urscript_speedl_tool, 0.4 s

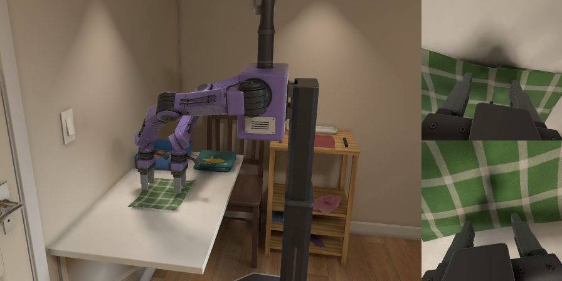R -134 706 1537, 0 100 0, 22 0 98, 63. L -280 706 1568, 0 100 0, 22 0 98, 63. Base. Camera 1526, 0 31 95, 100 0 0

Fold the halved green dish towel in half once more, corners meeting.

speedl(in_tool([-0.001, -0.009, 0.052, 0.00, 0.00, 0.00]), a=5) # right
rq_move(85) # right
speedl(in_tool([-0.004, -0.013, 0.052, 0.00, 0.00, 0.00]), a=5) # left
rq_move(84) # left
set_base([0.000, 0.000, 0.000])
